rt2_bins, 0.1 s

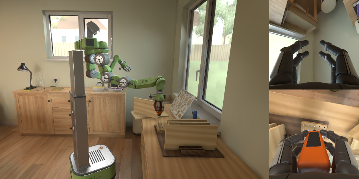R 448 -580 917, 0 -1 -100, 34 94 -1, 30, tips 18 -22 145, 18 23 146, -18 26 146, -18 -24 145. L 629 343 1188, 75 16 -64, -20 98 0, 30, tips 19 23 147, 18 -23 146, -18 -23 146, -18 23 146. Base. Camera -367 -1579 1362, 49 85 -20, 87 -49 1

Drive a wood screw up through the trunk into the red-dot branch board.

0 128 128 127 128 128 128 226 128 128 128 128 128 128 128 128 128 128 128 128 128 128 128 128 128 128 194 128 128 128 128 128 128 128 128 128 128 128 128 128 128 128
